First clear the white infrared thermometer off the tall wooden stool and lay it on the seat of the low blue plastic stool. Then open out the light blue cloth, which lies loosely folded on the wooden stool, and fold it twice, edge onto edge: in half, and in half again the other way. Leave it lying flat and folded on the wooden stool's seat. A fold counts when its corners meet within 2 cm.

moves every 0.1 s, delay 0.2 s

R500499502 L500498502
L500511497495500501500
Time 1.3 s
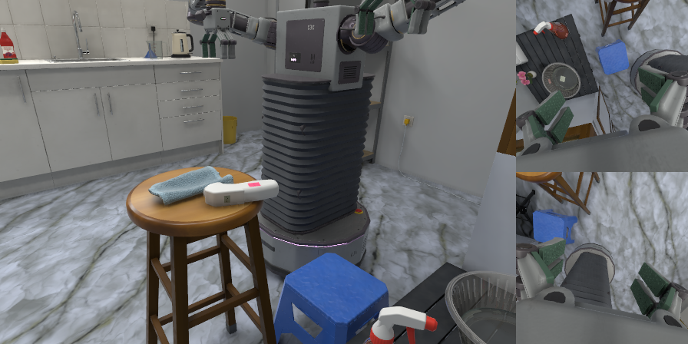C522 R467513534500600500440500580112e440469632 L568495435499600501440499580112e648453494

L499530490487500503500
R501498501 L498543486482500504500e515510507
L497547484481500505500e513504510
L495545485480500505500
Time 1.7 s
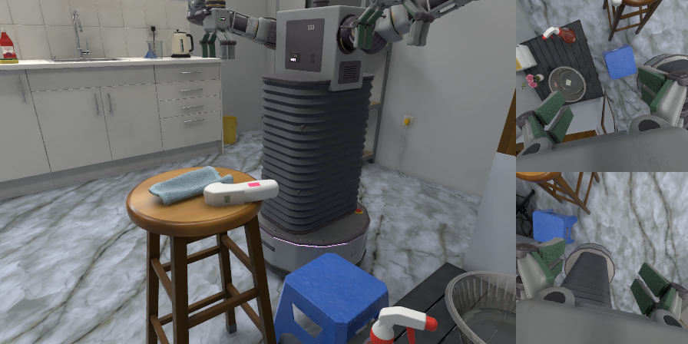C522 R467513535500600500440500580112e440469632 L567504432497599489440507580112e651456495

L491541486480500505497
L484537489484501504500
R500499501 L476536491489503502490
L474528493495503501500
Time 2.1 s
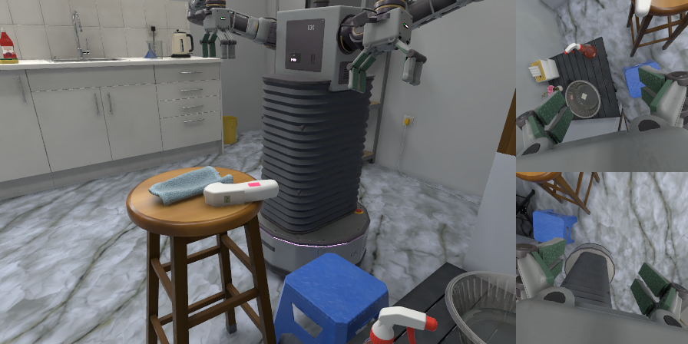C522 R467512535500600500440500580112e440469632 L563524425490592463439524576110e655456499

L478517497500503500500
L481509500503502499500
L482507501504502498500
L482508501505503498500
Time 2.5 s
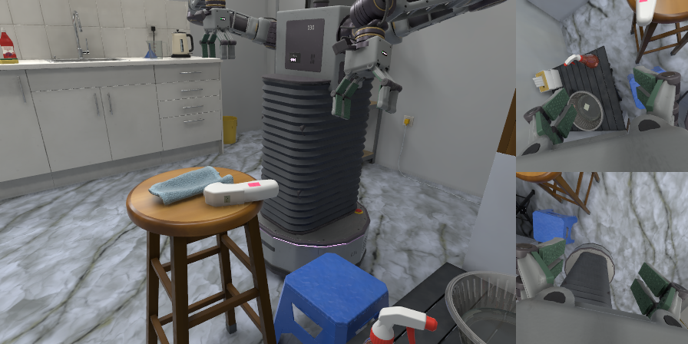C522 R467513534500600500440500580112e440469632 L552535423488591460442527577102e650466489

L484508500505503498493
L489506500e488560482
L492504501502500499500e487563488
L490501502502501500500e485559491
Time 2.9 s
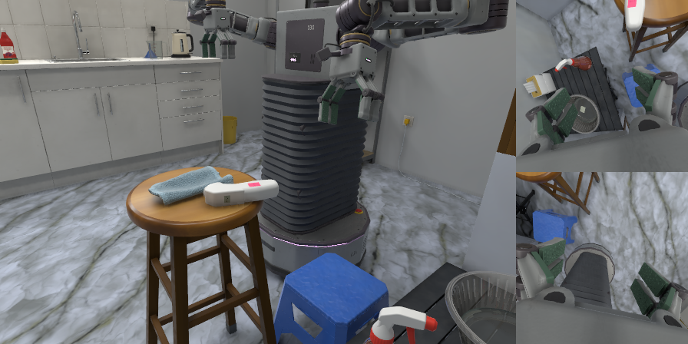C522 R467513534500600500440500580112e440469632 L546539422490593466446523581095e645486481

L492502502502501499500e483547493
L491502503502501499500
L491500502501501499500
L491502502502501499500
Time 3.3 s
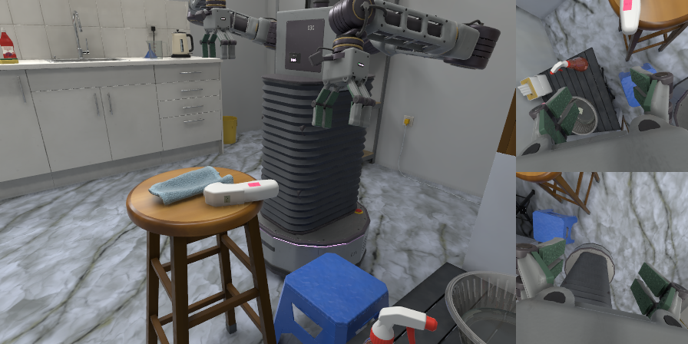C522 R467513534500600500440500580112e440469632 L542540422490595469447521582095e641501478

L491501502502501499500
L491501501502501499500
L491501501
L487503501502501499493
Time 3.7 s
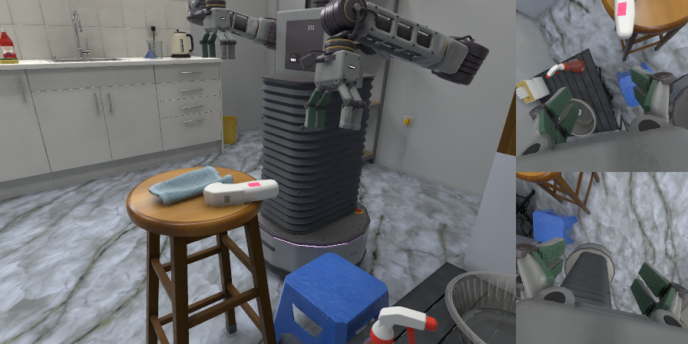C522 R467513534500600500440500580112e440469632 L537541423491596473449519584095e633512476

L478506502505502498500
L468509502507503497500
L460511502509504497494
L454513502510505496500
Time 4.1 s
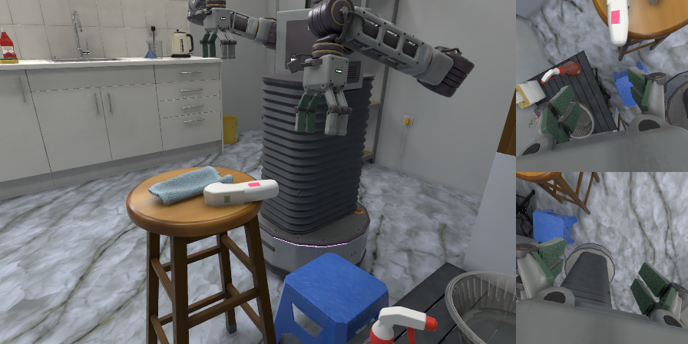C522 R467512534500600500440500580112e440469632 L530543423492597478451515586088e625517475

L450513502510505496492
L452513502510505496500
L459511502509505497500
L477505502
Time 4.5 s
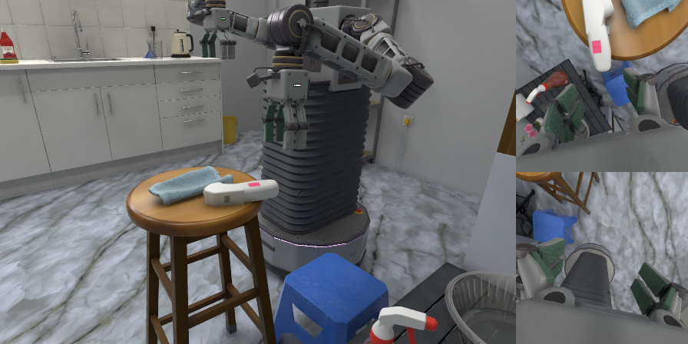C522 R467513534500600500440500580112e440469632 L510549423497600494458505591075e599524472

L493500501
hold
L502498500500500500500
hold
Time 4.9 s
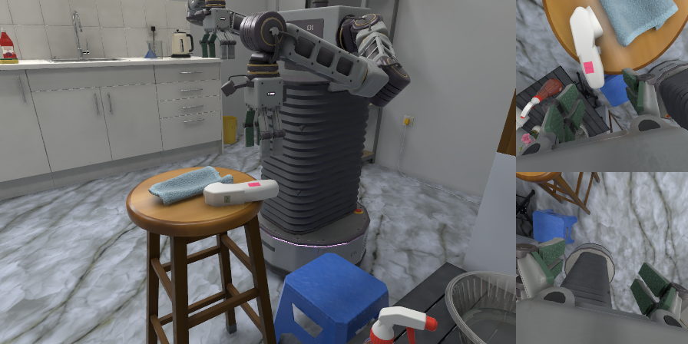C522 R467513534500600500440500580112e440469632 L501551423500600500461500592075e585523473

hold
L500499502
L501499502499500500497
L499509498
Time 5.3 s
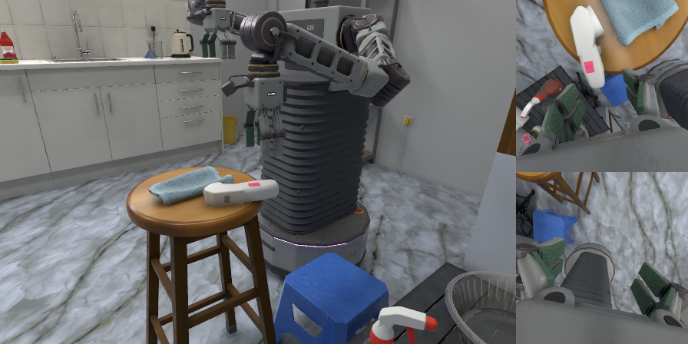C522 R467513534500600500440500580112e440469632 L501552423500600500462500592075e584523473

L496525491500500500497
L495534490
L496532493
L498527497
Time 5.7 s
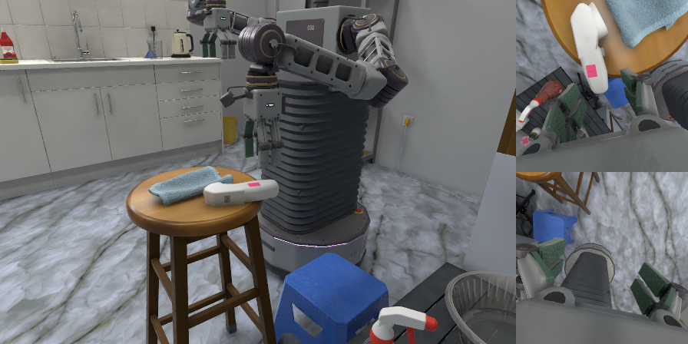C522 R467513534500600500440500580112e440469632 L499561420500600501462500592070e582525474

L500522500
L501520501
L501519501
L501515501
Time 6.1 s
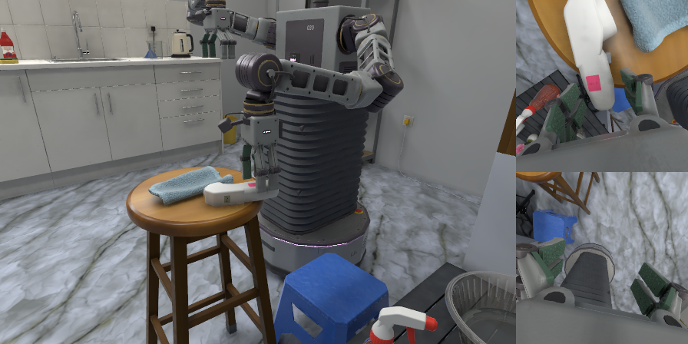C522 R467513534500600500440500580112e440469632 L499571419500600500462500592070e582527475

hold
hold
L500497502499500500460
L500498502500500500460
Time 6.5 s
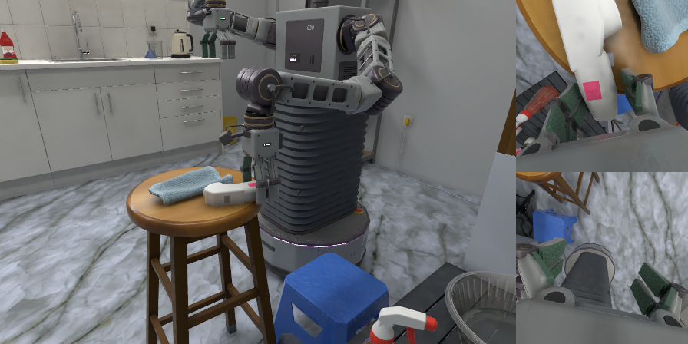C522 R467513534500600500440500580112e440469632 L499576419500600500462500592070e582529476

L500498501500500500460
L501498501500500500466
hold
L500493501
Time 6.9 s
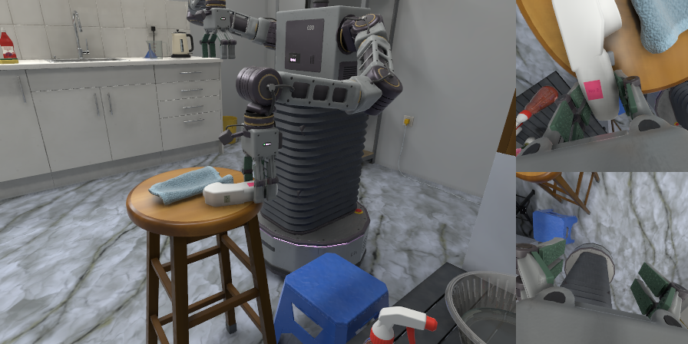C522 R467513534500600500440500580112e440469632 L499576419500600500462500592049e582529476

L500486501
L500481501
L500480502
L500484502
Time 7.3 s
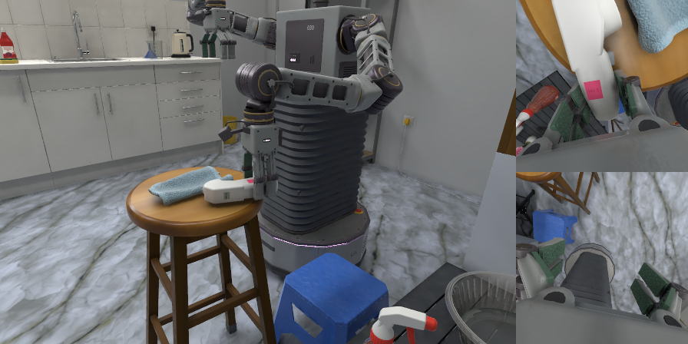C522 R467513534500600500440500580112e440469632 L499573419501600500462500592049e582529476

L501491501
hold
hold
hold
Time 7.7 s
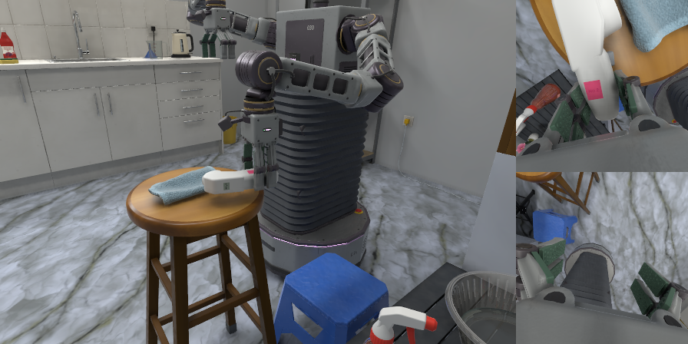C522 R467513534500600500440500580112e440469632 L499569419501600500462500592049e581527475

L500497502
hold
L500496503
L500495503
hold
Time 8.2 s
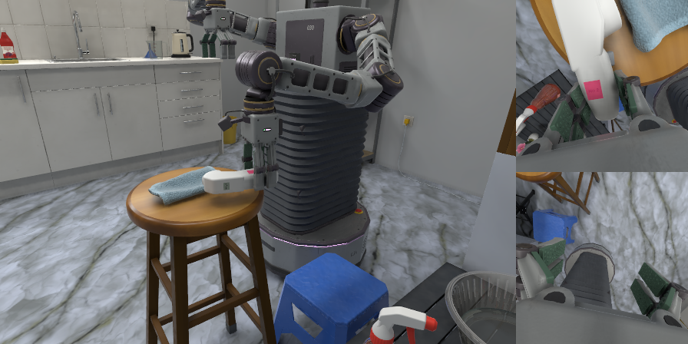C522 R467513534500600500440500580112e440469632 L499569419501600500462500592049e581527475

hold
hold
L503480505e502493497
L507465509
L517469519
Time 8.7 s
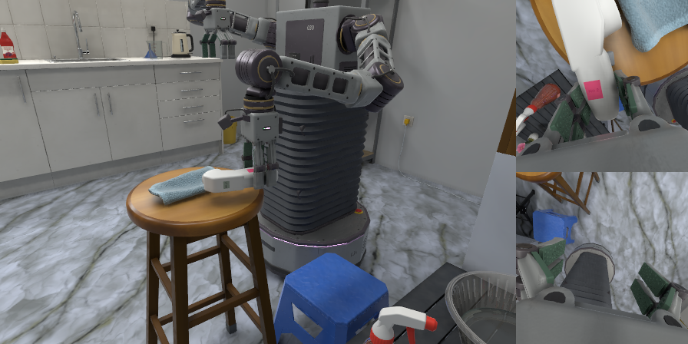C522 R467513534500600500440500580112e440469632 L499568419500600500462500592049e582527475

L526486529
L533498536
L536502539
L538504542
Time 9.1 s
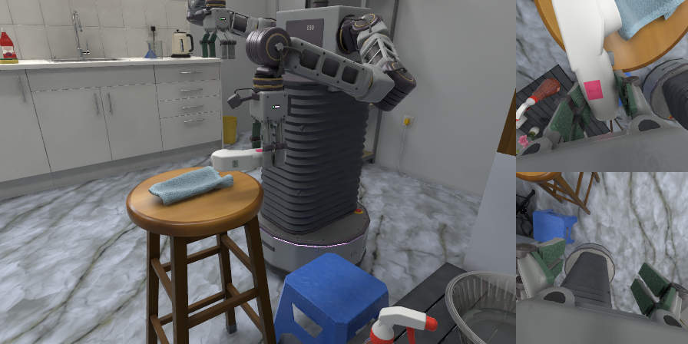C522 R467513534500600500440500580112e440469632 L505558426500600499462501592049e591527474

L538504542501500500500
L536505539
L532508534
L529510530
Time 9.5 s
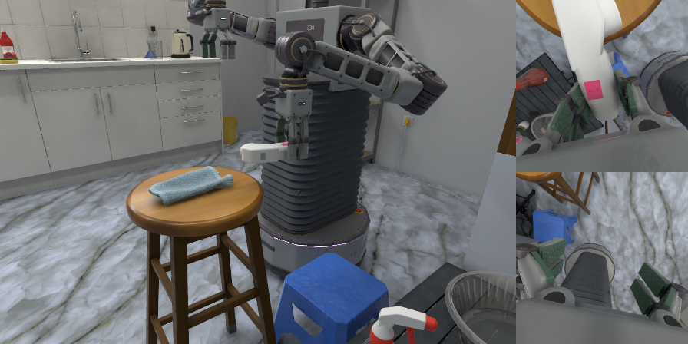C522 R467513534500600500440500580112e440469632 L521560443500600499462501592049e614529476

L527515525
L525519521e532475505
L524525519e529463502
L524534517
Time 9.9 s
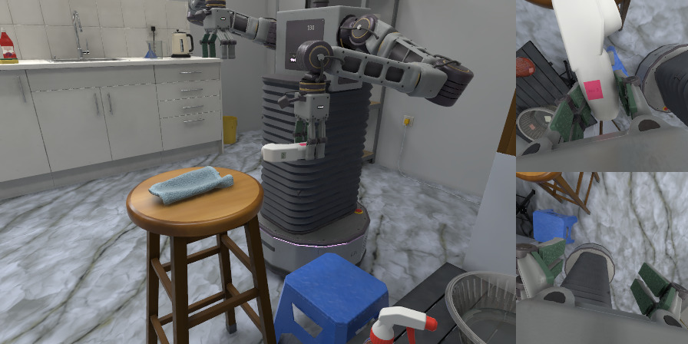C522 R467513534500600500440500580112e440469632 L534565455500600500462500592049e631523479

L524542514
L523548512
L522548510
L522549509
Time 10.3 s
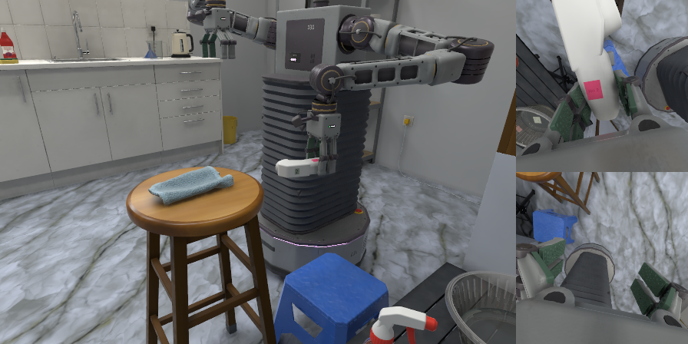C522 R467513534500600500440500580112e440469632 L545583462500600500461500592049e643507481

L521548509
L521548510
L521548509
L522548509
